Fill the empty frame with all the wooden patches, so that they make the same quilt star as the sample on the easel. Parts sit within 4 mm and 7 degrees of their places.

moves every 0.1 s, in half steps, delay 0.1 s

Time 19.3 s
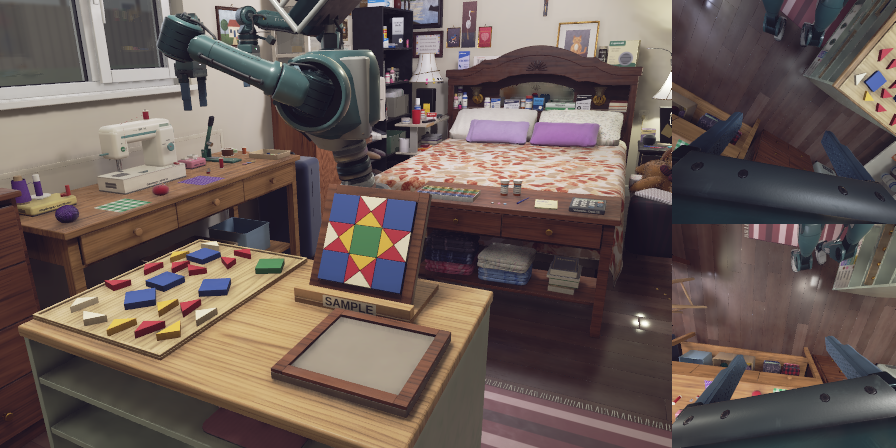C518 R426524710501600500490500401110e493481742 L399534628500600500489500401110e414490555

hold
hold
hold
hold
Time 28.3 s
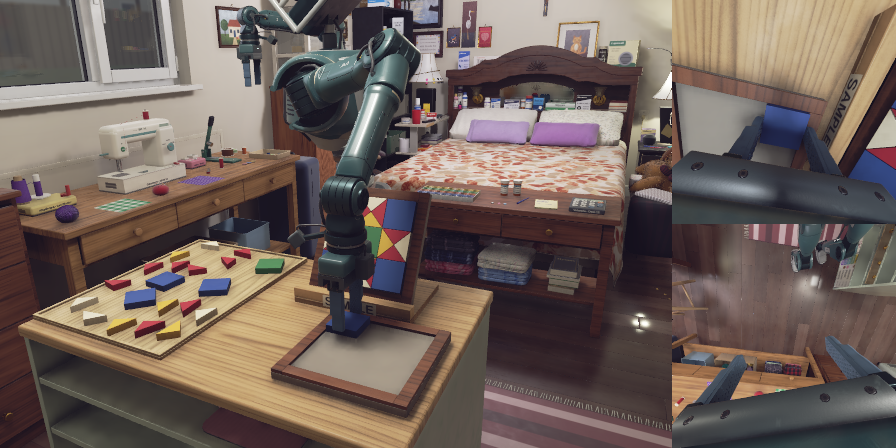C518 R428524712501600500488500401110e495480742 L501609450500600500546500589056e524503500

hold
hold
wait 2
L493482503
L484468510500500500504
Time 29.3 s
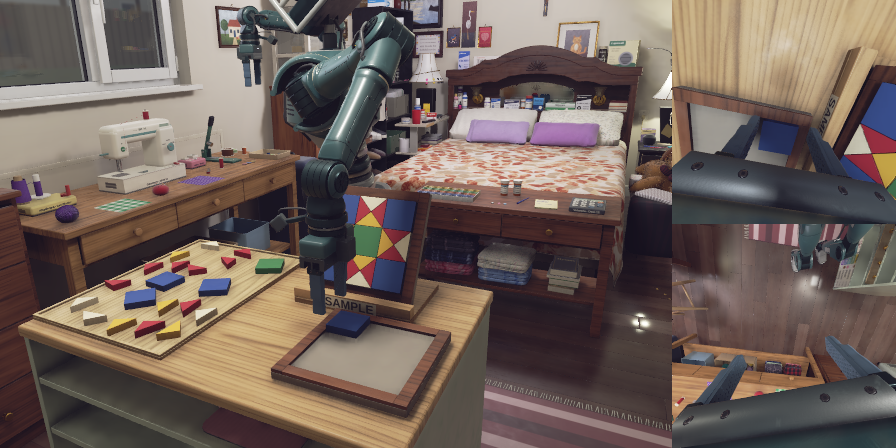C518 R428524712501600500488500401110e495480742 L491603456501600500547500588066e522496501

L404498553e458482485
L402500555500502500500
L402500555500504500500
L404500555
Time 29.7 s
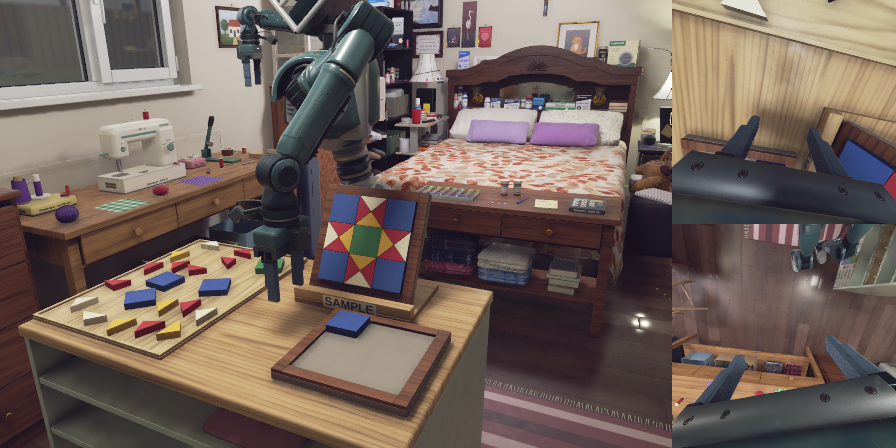C518 R428524712501600500488500401110e495480742 L471603467501600500549500587066e512492498

L402500555
L404500555500502502500e455514480
L404500555500504502500
L402500555
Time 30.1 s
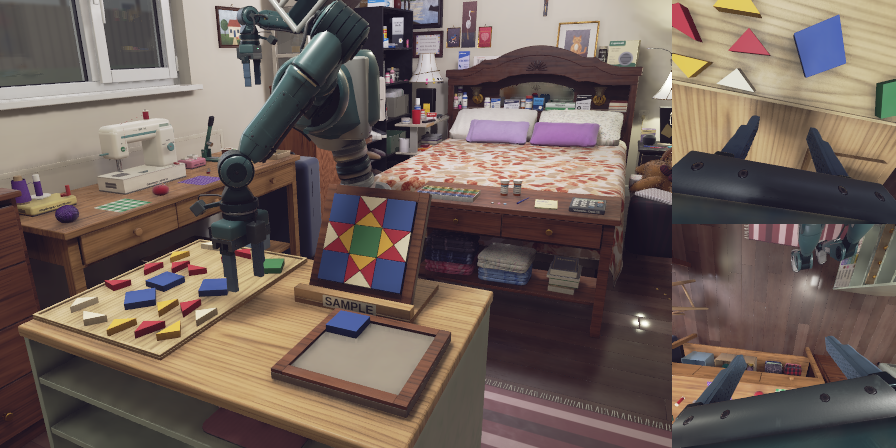C518 R428524712501600500488500401110e495480742 L451603479500600500550500587066e501492494

L404500555502502500500
L404500555502502500500
L402500555500504500500
L404500555
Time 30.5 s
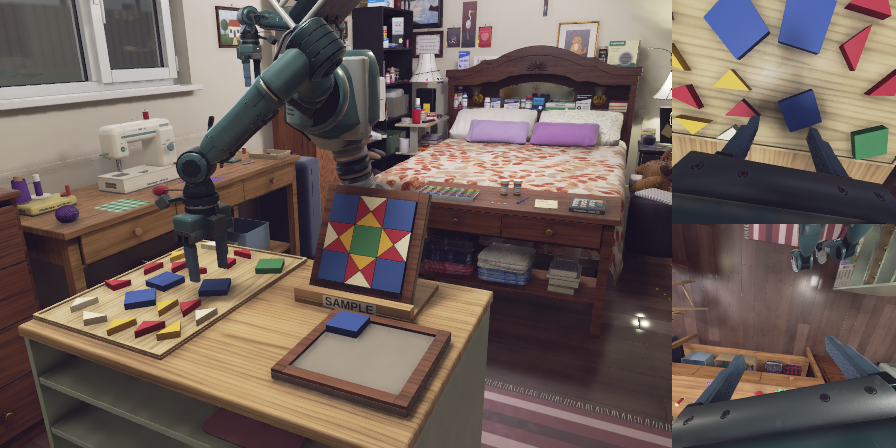C518 R428524712501600500488500401110e495480742 L431603490500600500552499586066e490498490

L406502553
L411506550500502500500
L426512543500504500500
L442518533
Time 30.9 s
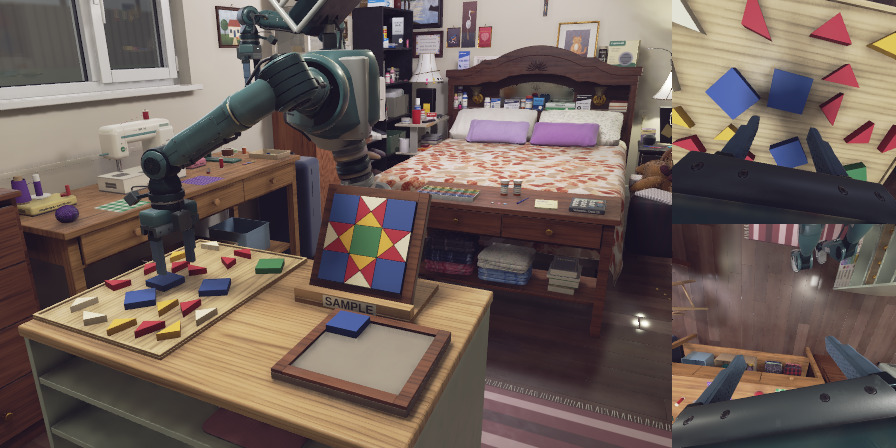C518 R428524712501600500488500401110e495480742 L412603501501600500553499585066e478512486

L462522520500502502500
L482522511
L495514503
hold
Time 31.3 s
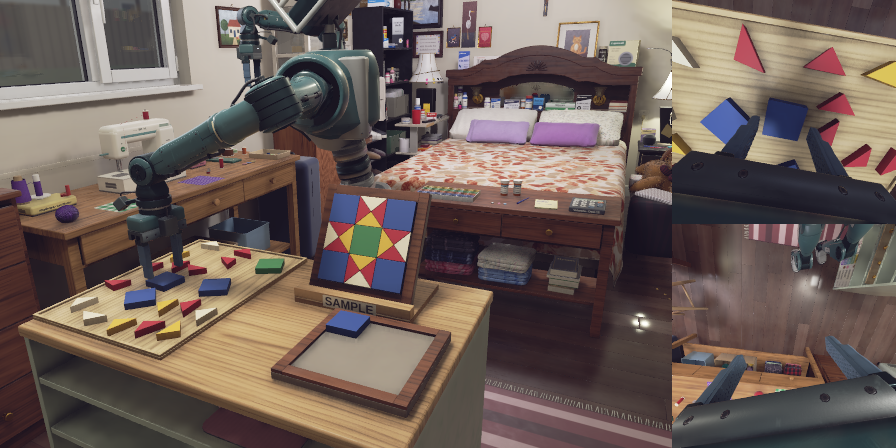C518 R428524712501600500488500401110e495480742 L405608505500600500555500584066e471521486

hold
hold
L498512500
L496522499
L498522500
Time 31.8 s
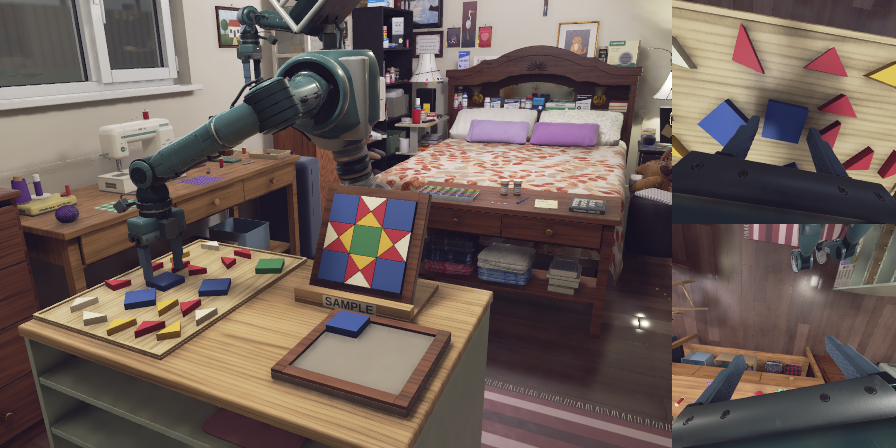C518 R428524712501600500488500401110e495480742 L405609505500600500555500584066e470522486

L500514500500502500485
L500508500
L500504500500500500500
hold
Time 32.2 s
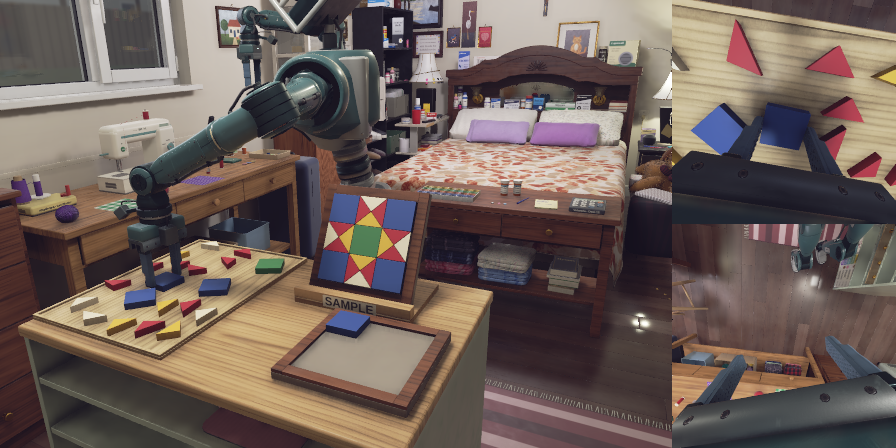C518 R428524712501600500488500401110e495480742 L404612505500600500555500583057e469523486

hold
L500502500500500500493
L500502500500500500504
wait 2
L500482500
L503464496
L517448483500498500500
L536446467
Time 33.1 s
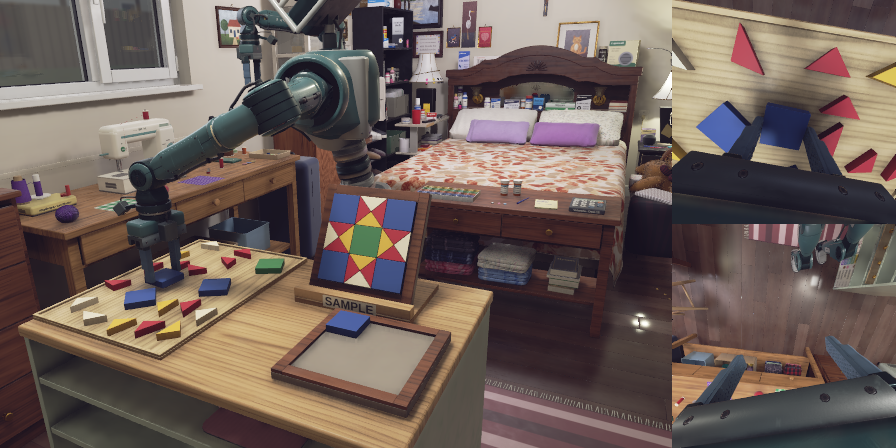C518 R428524712501600500488500401110e495480742 L405609505500600500555500584056e470522486

L555458446500498500500e555436501
L570476430500498500500e560436506
L577492424e557440509
L580498422500498500500e551446512
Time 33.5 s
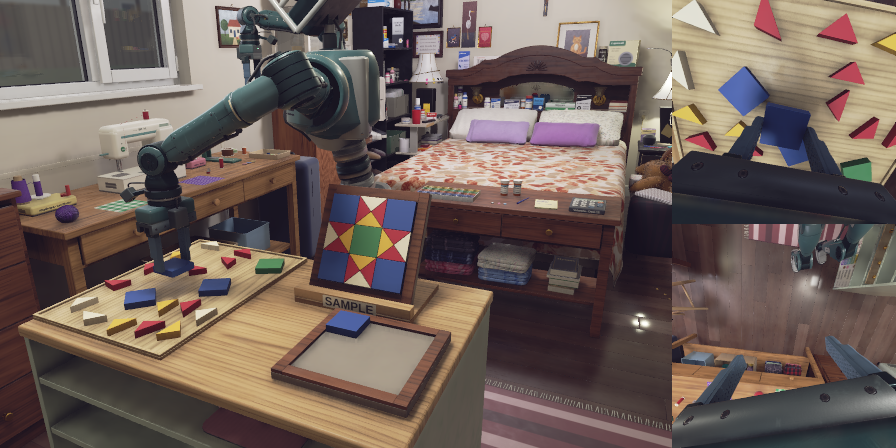C518 R428524712501600500488500401110e495480742 L415600495500600500554500584056e481509486

L579500424500496500500e546456514
L579500424
L580500422500498498500
L579500424500498498500
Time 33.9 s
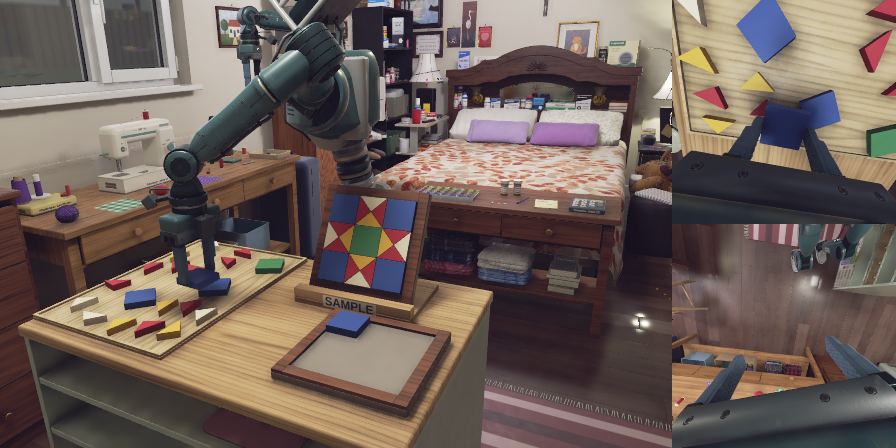C518 R428524712501600500488500401110e495481742 L432600479500600500552500585056e491500489

L580500422500496500500
L579498424
L579498424
L579500424500498498500
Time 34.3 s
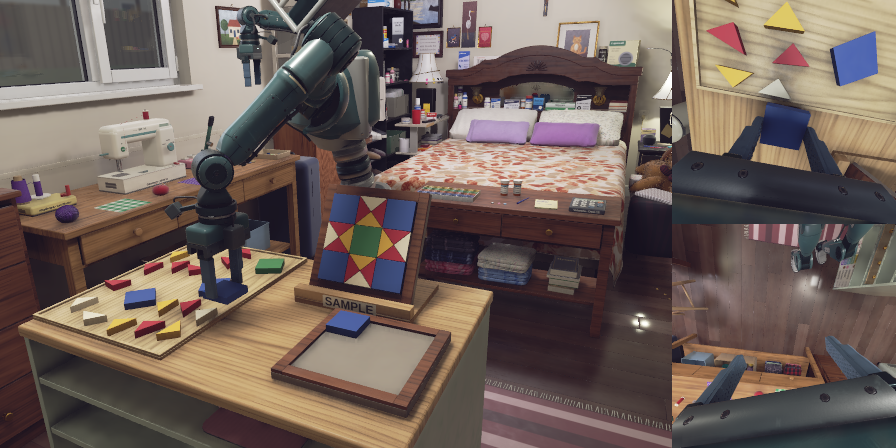C518 R428524712501600500488500401110e495480742 L446600464500600501550500586056e498496491

L579502424e528520501
L580500422498498500500
L579500424498498500500
L579500426500496500500
